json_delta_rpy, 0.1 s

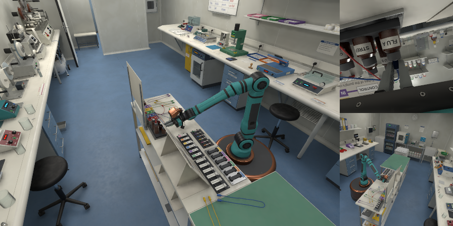R 777 -131 91, 98 7 -19, -7 100 0, 12. Camera 1104 882 981, -28 -76 -59, -94 35 -1

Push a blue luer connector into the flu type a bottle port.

{"arm": {"grip": 0.18}}
